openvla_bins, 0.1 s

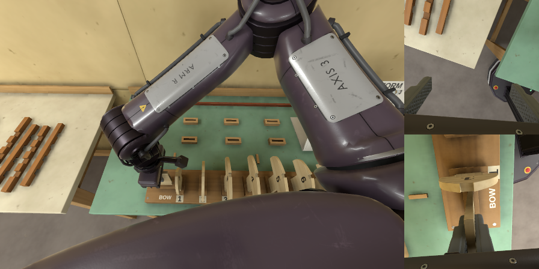R -135 137 522, 0 54 84, -1 84 -54, 8. L -554 41 347, 0 54 84, 97 -21 13, 110. Base. Head -14 57. Camera 647, 0 -54 -84

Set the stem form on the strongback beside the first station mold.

128 128 130 128 128 128 0 128 128 128 128 128 128 255 128 128 128 128 128
